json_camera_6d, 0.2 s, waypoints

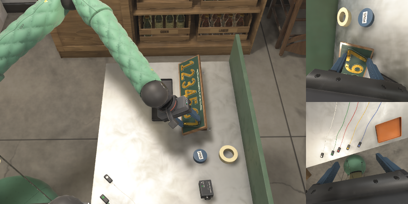R -176 356 843, 3 56 83, -8 83 -56, 110. L 130 67 1165, 60 45 66, -80 33 50, 59. Camera 1071, -3 -56 -83
{"right": {"position": [-0.176, 0.356, 0.843], "rotation": [0.996, 0.051, -0.070, -0.082, 0.828, -0.555], "gripper": 0.110}, "left": {"position": [0.130, 0.067, 1.165], "rotation": [-0.002, 0.829, -0.560, -0.800, 0.335, 0.498], "gripper": 0.059}}

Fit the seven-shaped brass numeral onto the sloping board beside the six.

{"right": {"position": [-0.176, 0.356, 0.843], "rotation": [0.996, 0.051, -0.071, -0.082, 0.828, -0.555], "gripper": 0.110}, "left": {"position": [0.132, 0.069, 1.166], "rotation": [-0.001, 0.832, -0.555, -0.802, 0.331, 0.498], "gripper": 0.045}}
